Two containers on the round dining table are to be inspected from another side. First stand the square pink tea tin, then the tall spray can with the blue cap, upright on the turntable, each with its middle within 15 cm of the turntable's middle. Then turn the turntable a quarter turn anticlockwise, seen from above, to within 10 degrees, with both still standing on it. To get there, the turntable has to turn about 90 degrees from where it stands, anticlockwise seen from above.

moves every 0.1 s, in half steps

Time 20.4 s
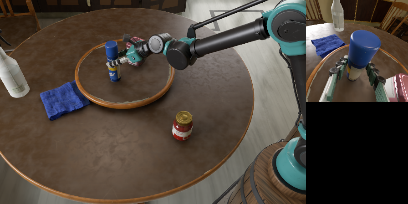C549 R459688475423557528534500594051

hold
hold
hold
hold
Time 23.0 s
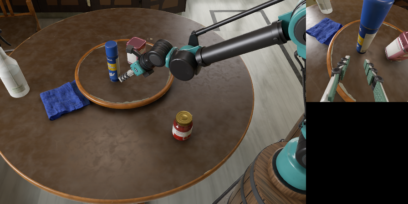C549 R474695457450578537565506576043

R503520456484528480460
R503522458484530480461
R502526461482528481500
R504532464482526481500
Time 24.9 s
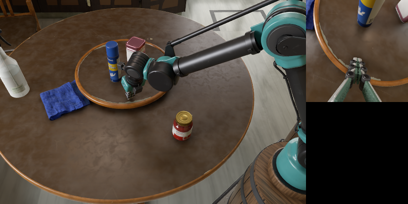C549 R478712444482594529586500552000

R547508512500474500500
R556508517500468500500
R558508523500464500500
R559508527500464500500
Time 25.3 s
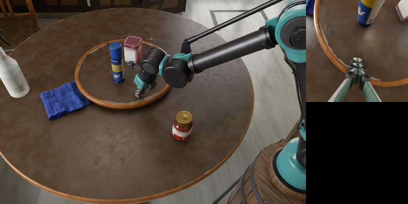C549 R489712448476594524571500570000

R557508532500464500500
R557508536502464499500
R554508540502464499500
R551508543500462500500
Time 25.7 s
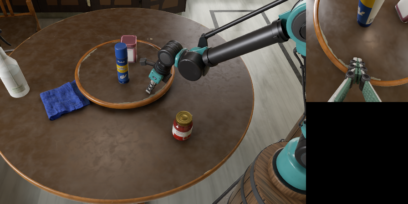C549 R500712455470594517550500587000

R546508547500462500500
R542508548502464499500
R539508552502464499500
R536508555500462500500
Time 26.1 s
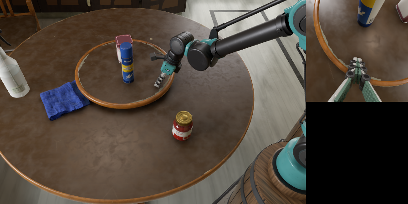C549 R509712465467594508524500597000

R532508556500462500500
R528508558503464501500
R525508559503464501500
R519508561500464500500
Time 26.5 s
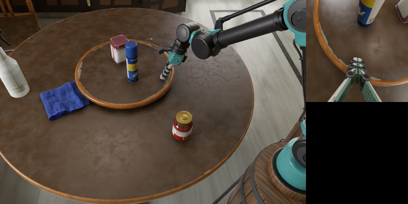C549 R515712478466594499496500600000

R515508563500464500500
R512508564502464499500
R508508559502464499500
R504508554501468502500
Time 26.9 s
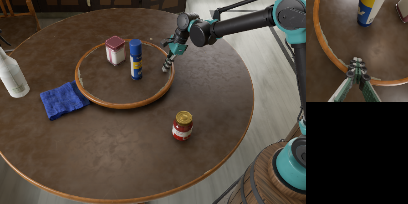C549 R518712491468594489469501595000

R501508547501474502500
R499508537502478499500
R499508526502484499500
R499508520500490500500
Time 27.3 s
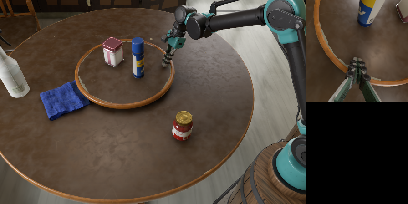C549 R517712499470594484454500589000

hold
hold
hold
R503494501
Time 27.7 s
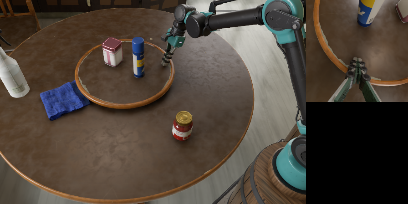C549 R517712500470594483452500588000

R504476500500500500540
R513446501501500502540
R526422501501500502540
R537418503500500500540
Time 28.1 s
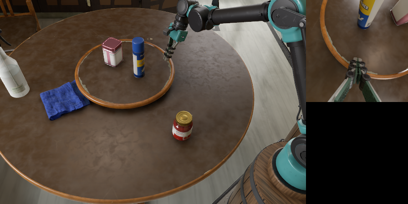C549 R520703501470594483452500588000

R543426505500500500540
R543440507500500500540
R538454505500500500540
R529470504500500500540
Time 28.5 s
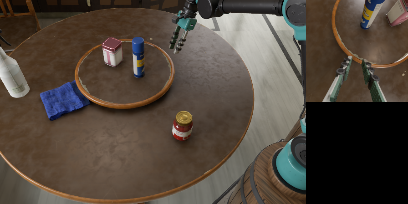C549 R528690502470594483452501588038

R520480501500500500540
R509488501500500500540
R504494499500500500540
R502498499500500500535
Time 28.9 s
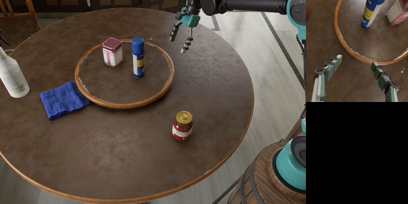C549 R531687502470594483452501588095

hold
hold
hold
hold
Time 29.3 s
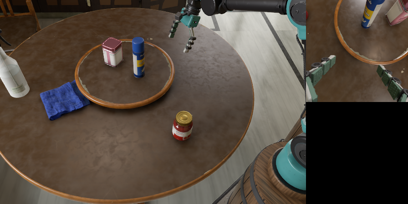C549 R531687502470594483452501588116

hold
hold
hold
hold
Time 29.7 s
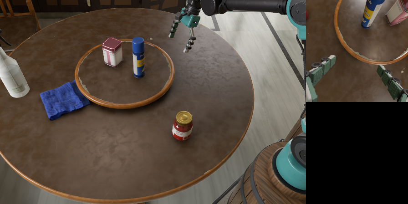C549 R531687502470594483452501588116

hold
hold
hold
hold
